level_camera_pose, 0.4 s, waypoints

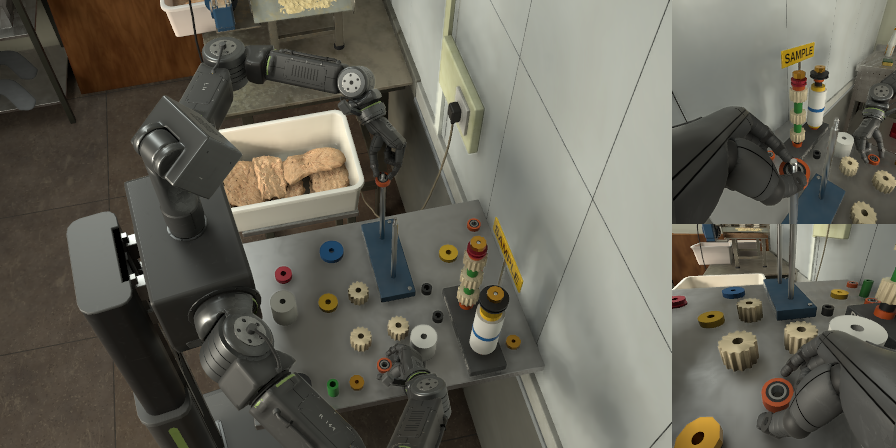R 44 1462 686, -59 78 23, 36 0 93, 28, tips 13 11 105, 13 67 105, 5 37 63, -8 34 56, -17 33 50. L 51 1223 1014, -18 77 -60, -93 6 35, 7, tips 17 -25 104, 13 -53 104, 6 -37 58, -8 -34 52, -18 -33 47. Base. Camera 1476, -3 81 59, 100 4 0
R511866422441578523536500593028t500500500i500500500m500500500r500500500l500500500 L513806503482577440407506535007t500500500i500500500m500500500r500500500l500500500 B500500500

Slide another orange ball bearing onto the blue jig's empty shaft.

R511866422441578523536500593029r500500499 L513810503485577438407510535000t498484494i502515495m500500499r500500501
